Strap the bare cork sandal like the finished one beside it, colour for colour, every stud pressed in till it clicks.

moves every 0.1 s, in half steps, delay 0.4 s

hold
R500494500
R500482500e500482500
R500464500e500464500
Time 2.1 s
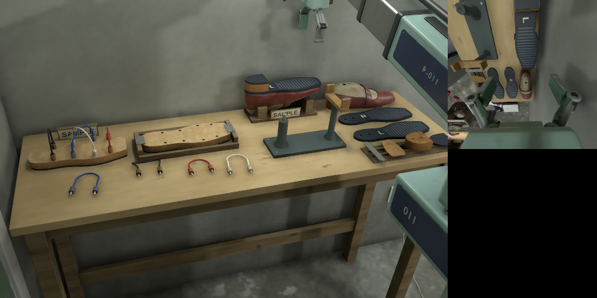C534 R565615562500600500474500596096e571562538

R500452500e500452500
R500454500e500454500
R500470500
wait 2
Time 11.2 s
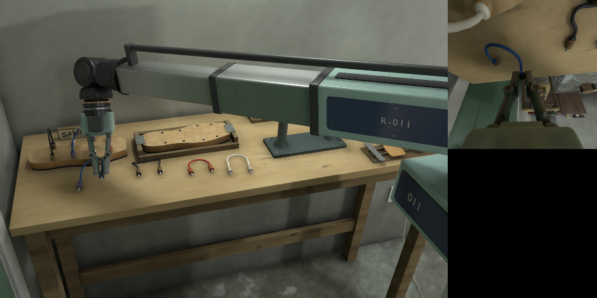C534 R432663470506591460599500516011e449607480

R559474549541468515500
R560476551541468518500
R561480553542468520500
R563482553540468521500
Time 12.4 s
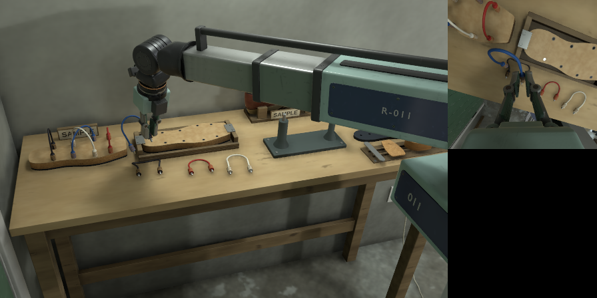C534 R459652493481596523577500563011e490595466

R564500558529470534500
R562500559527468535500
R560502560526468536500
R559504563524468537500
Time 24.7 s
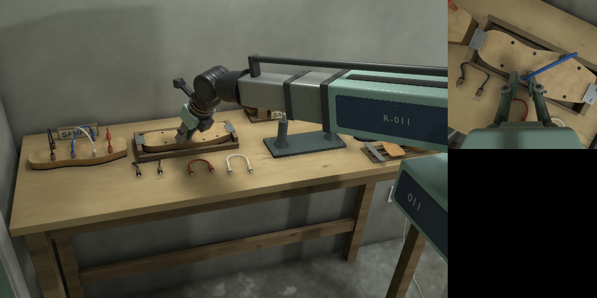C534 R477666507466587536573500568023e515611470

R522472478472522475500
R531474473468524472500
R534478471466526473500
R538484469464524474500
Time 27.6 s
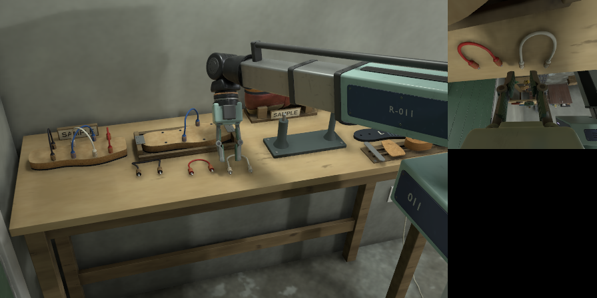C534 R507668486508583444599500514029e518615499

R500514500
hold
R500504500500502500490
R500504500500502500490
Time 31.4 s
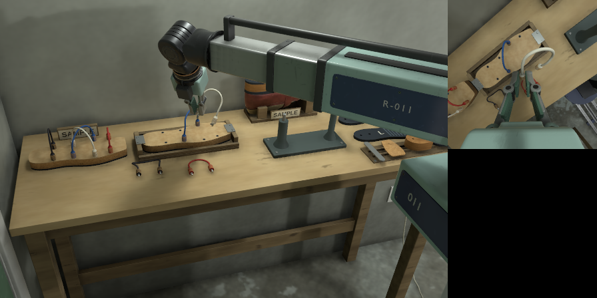C534 R485641504517588544593500464011e496589464

R466490536543520478500
R468494537540520477500
R473500537529516483500
R481506534519510489500
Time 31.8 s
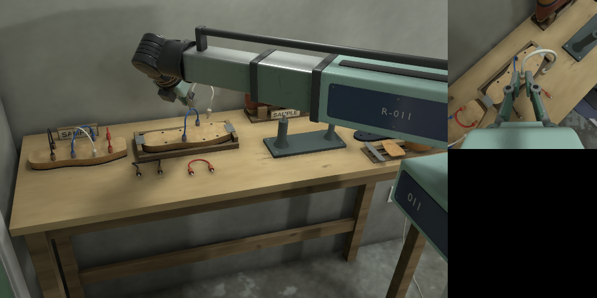C534 R479639509532573560589500454011e482595461

R492510526
R497510515
hold
hold
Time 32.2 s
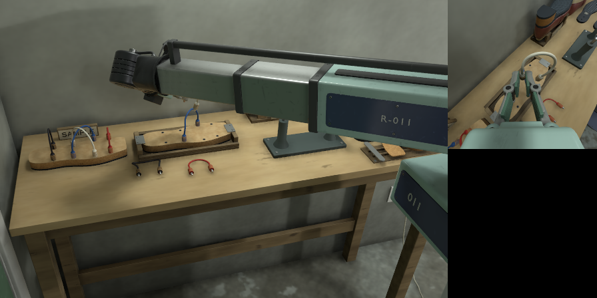C534 R475638514545558569584500445011e471602463

hold
hold
hold
hold
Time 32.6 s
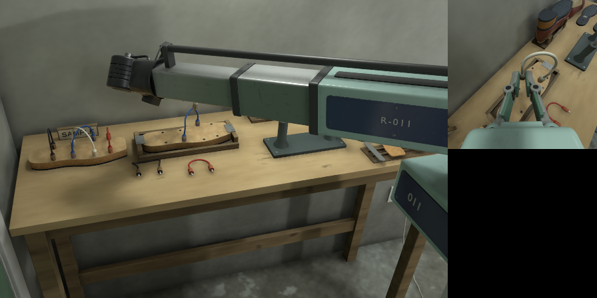C534 R474639516546556569583500445011e470604465

R497510502
R495522503
R495534503
R497540502
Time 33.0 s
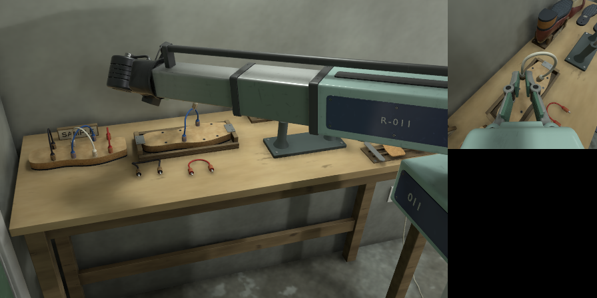C534 R474639516545556569583500445011e470604465

R497540502
R493536504
R490534506
R488532507
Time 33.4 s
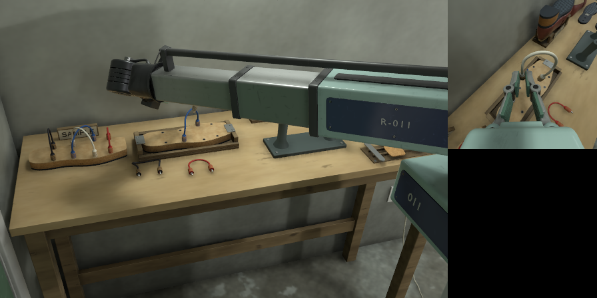C534 R474643517545556569583500445011e469607465

R491532505
R497530502
R500526500
R500524500
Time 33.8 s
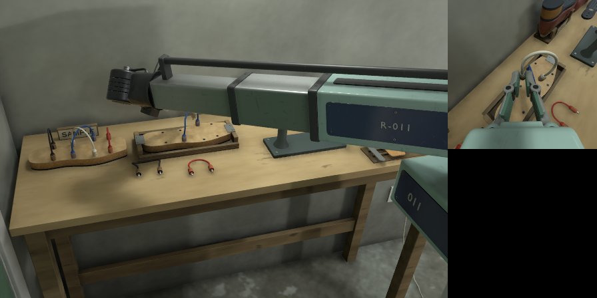C534 R472649517546556569583500445011e468612466

R500520500
R500514500
R500508500
hold
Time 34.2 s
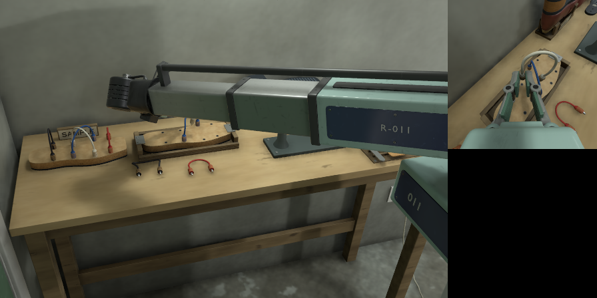C534 R472653518545556569584500445011e467616466

R500502500
hold
hold
R500514500
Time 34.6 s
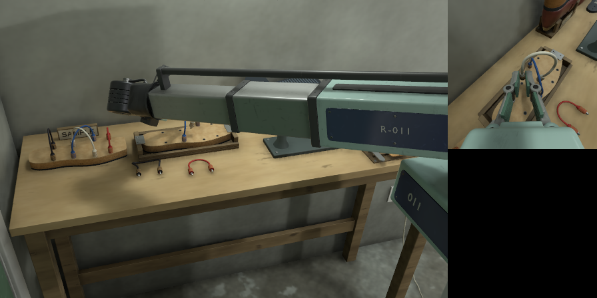C534 R472655518545556569583500445011e467618466

R500528500
R501538502
R499538503
R495532503
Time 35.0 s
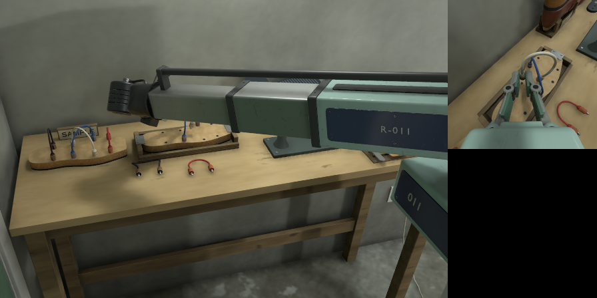C534 R472656518545556569583500445011e467618466

R495526503
R495520503
R497516502
R498514501
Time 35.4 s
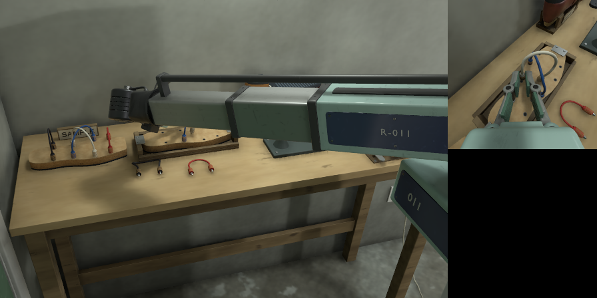C534 R472661518546556569583500445011e467623467

R500514500
R501514502
R501516502
R501520502
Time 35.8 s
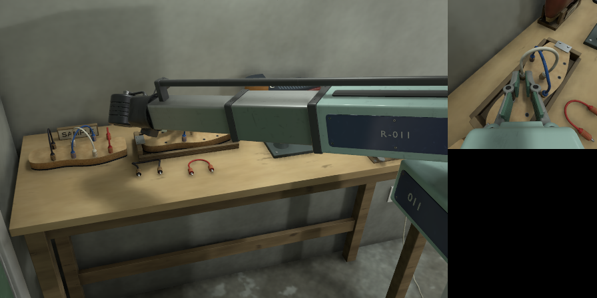C534 R471664518545556569583500445011e466626467

R501522502
hold
hold
R502516503
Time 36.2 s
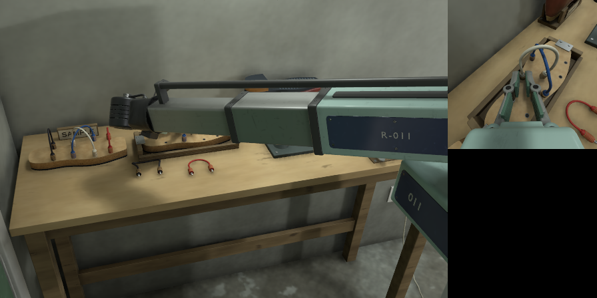C534 R471665518546555570584500445011e466627467

hold
hold
R500506500
R500502500497502499512
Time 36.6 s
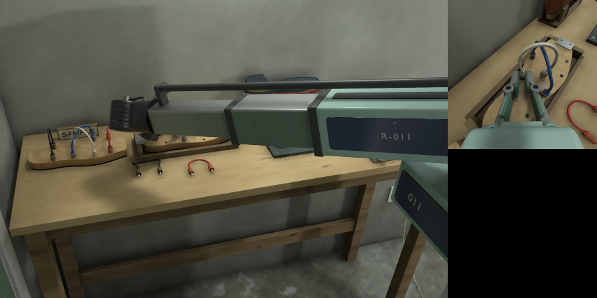C534 R471666518545555570584501445011e466628467

hold
R500500500
R502500499498500501500
R498498497
R491486484
R481470467500498500500
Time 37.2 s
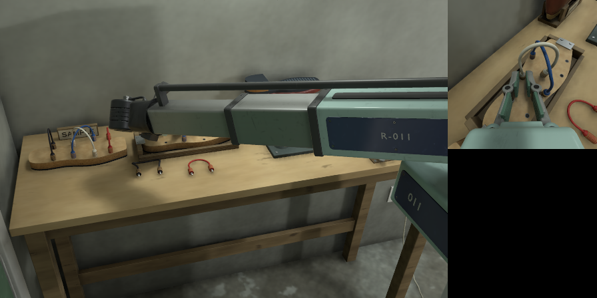C534 R471667519546555569583500445023e466628467

R477450453498490501500
R480438445498480501500
R489438449497466502500
R500444456496456500500
